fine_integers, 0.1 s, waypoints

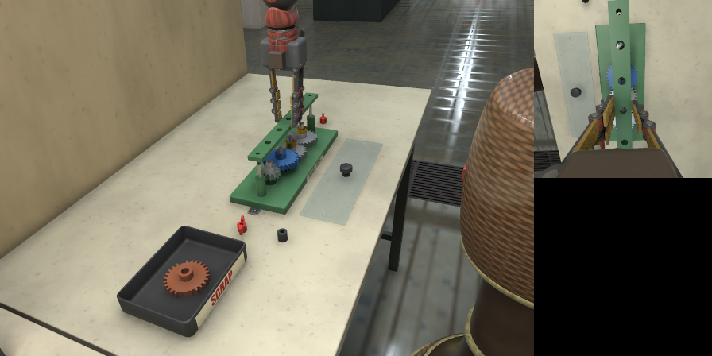R 605 54 143, 0 0 -100, 98 19 0, 33. Base. Camera 83 808 571, 52 -65 -55, -81 -58 -8
60541,5385,14272,20003,24172,9,3347,0,0,0

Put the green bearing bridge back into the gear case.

60554,5336,13723,20216,23994,115,2378,-30,12,0
